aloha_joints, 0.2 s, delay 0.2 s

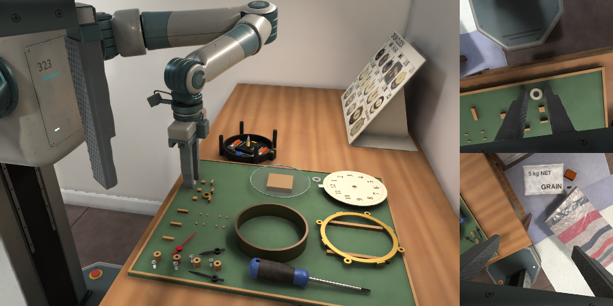R joints 150 71 -116 105 -63 115 -109, 427 -488 349, 0 0 -100, -58 -82 0, 128. L joints 95 22 -102 137 -95 80 -68, 372 57 20, 0 0 -100, 4 100 0, 30. Torso joints 620. Base. Camera 626 -665 508, -19 86 -48, 98 21 0
[1.650, 0.392, -1.777, 2.392, -1.650, 1.395, -1.183, 0.23, 2.626, 1.246, -2.027, 1.836, -1.105, 2.015, -1.906, 1.00, 0.620, 0.000, 0.000, 0.000]

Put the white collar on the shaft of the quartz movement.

[1.652, 0.387, -1.778, 2.396, -1.655, 1.399, -1.172, 0.00, 2.626, 1.246, -2.027, 1.835, -1.105, 2.015, -1.906, 1.00, 0.620, 0.000, 0.000, 0.000]
